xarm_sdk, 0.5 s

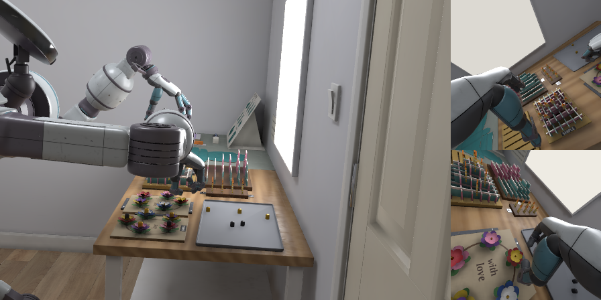R 617 265 49, 0 0 -100, 71 70 0, 21, tips 24 29 133, 25 87 136, 8 54 93. L 501 623 242, 0 0 -100, -100 0 0, 119, tips 21 14 152, 30 -130 154, 6 -130 154. Camera 742 -1548 538, -1 98 -18, 100 2 7
right.set_servo_cartesian([617.4, 264.9, 48.7, -179.7, -0.1, 134.4])
right.set_gripper_position(151)
right.move_thumb(24.0, 29.3, 133.0)
right.move_index(25.1, 87.3, 135.6)
right.move_middle(8.4, 54.4, 92.8)
left.set_servo_cartesian([500.7, 622.9, 241.6, -180.0, 0.0, -90.0])
left.set_gripper_position(850)
left.move_thumb(21.4, 13.5, 151.9)
left.move_index(29.9, -129.6, 153.6)
left.move_middle(5.8, -130.1, 154.5)

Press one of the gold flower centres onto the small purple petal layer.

right.set_servo_cartesian([692.5, 239.9, 36.3, -179.9, 0.1, 135.4])
right.move_thumb(24.0, 29.4, 133.0)
right.move_index(25.2, 87.4, 135.5)
right.move_middle(8.4, 54.4, 93.0)
left.set_servo_cartesian([501.1, 622.7, 242.0, -180.0, 0.0, -90.0])
